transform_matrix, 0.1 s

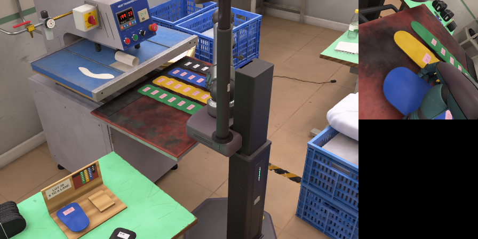R 342 -305 157, 6 2 -100, -14 99 1, 89, tips 15 -8 124, 21 95 125, 4 96 125, -12 94 121, -28 91 109. Base. Camera -865 1188 1296, 58 -57 -58, -72 -69 -5
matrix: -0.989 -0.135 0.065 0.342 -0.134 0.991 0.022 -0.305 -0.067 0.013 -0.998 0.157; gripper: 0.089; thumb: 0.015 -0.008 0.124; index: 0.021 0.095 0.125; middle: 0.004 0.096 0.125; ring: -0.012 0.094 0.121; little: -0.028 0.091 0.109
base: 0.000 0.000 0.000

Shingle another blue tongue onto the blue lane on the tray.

matrix: -0.989 -0.135 0.064 0.341 -0.134 0.991 0.021 -0.303 -0.066 0.013 -0.998 0.158; gripper: 0.074; thumb: 0.015 0.000 0.125; index: 0.021 0.090 0.126; middle: 0.004 0.094 0.125; ring: -0.012 0.093 0.121
